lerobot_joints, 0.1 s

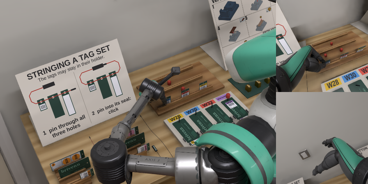R joints 95 83 -41 140 -127 75 -58, 457 -237 1324, 80 49 -34, 59 -75 31, 96, tips 15 -12 123, 21 106 124, 4 106 125, -13 107 122, -28 104 102. L joints 90 38 -94 108 62 -47 70, 494 -38 901, -17 -38 -91, -95 31 5, 0, tips 15 -39 125, 16 -53 126, 6 -43 74, -10 -40 66, -22 -39 60. Torso joints 237. Camera -266 766 1995, 54 -49 -69, -71 -70 -7
{"right_j1.pos": 95.3, "right_j2.pos": 82.8, "right_j3.pos": -41.3, "right_j4.pos": 139.5, "right_j5.pos": -127.5, "right_j6.pos": 74.9, "right_j7.pos": -58.2, "right_grip.pos": 100, "right_thumb_x.pos": 14.9, "right_thumb_y.pos": -12.0, "right_thumb_z.pos": 123.1, "right_index_x.pos": 21.1, "right_index_y.pos": 105.6, "right_index_z.pos": 124.2, "right_middle_x.pos": 3.9, "right_middle_y.pos": 106.3, "right_middle_z.pos": 125.3, "right_ring_x.pos": -12.5, "right_ring_y.pos": 106.7, "right_ring_z.pos": 121.6, "right_little_x.pos": -28.1, "right_little_y.pos": 104.4, "right_little_z.pos": 102.2, "left_j1.pos": 89.8, "left_j2.pos": 38.0, "left_j3.pos": -93.8, "left_j4.pos": 107.6, "left_j5.pos": 61.5, "left_j6.pos": -46.7, "left_j7.pos": 70.1, "left_grip.pos": 0, "left_thumb_x.pos": 15.0, "left_thumb_y.pos": -38.9, "left_thumb_z.pos": 124.7, "left_index_x.pos": 16.4, "left_index_y.pos": -52.6, "left_index_z.pos": 125.9, "left_middle_x.pos": 6.5, "left_middle_y.pos": -43.4, "left_middle_z.pos": 74.1, "left_ring_x.pos": -9.6, "left_ring_y.pos": -40.3, "left_ring_z.pos": 65.9, "left_little_x.pos": -21.7, "left_little_y.pos": -38.9, "left_little_z.pos": 59.7, "t1.pos": 236.6}

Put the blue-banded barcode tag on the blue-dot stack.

{"right_j1.pos": 95.2, "right_j2.pos": 82.8, "right_j3.pos": -41.4, "right_j4.pos": 139.5, "right_j5.pos": -127.5, "right_j6.pos": 74.9, "right_j7.pos": -58.2, "right_grip.pos": 100, "right_thumb_x.pos": 14.9, "right_thumb_y.pos": -12.0, "right_thumb_z.pos": 123.1, "right_index_x.pos": 21.1, "right_index_y.pos": 105.6, "right_index_z.pos": 124.3, "right_middle_x.pos": 3.9, "right_middle_y.pos": 106.3, "right_middle_z.pos": 125.3, "right_ring_x.pos": -12.6, "right_ring_y.pos": 106.7, "right_ring_z.pos": 121.6, "right_little_x.pos": -28.1, "right_little_y.pos": 104.3, "right_little_z.pos": 102.2, "left_j1.pos": 89.8, "left_j2.pos": 38.0, "left_j3.pos": -93.8, "left_j4.pos": 107.5, "left_j5.pos": 61.5, "left_j6.pos": -46.7, "left_j7.pos": 70.1, "left_grip.pos": 0, "left_thumb_x.pos": 16.0, "left_thumb_y.pos": -44.9, "left_thumb_z.pos": 121.7, "left_index_x.pos": 18.4, "left_index_y.pos": -44.6, "left_index_z.pos": 122.9, "left_middle_x.pos": 6.5, "left_middle_y.pos": -43.4, "left_middle_z.pos": 71.1, "left_ring_x.pos": -9.6, "left_ring_y.pos": -40.3, "left_ring_z.pos": 62.9, "left_little_x.pos": -20.7, "left_little_y.pos": -38.9, "left_little_z.pos": 56.7, "t1.pos": 236.6}
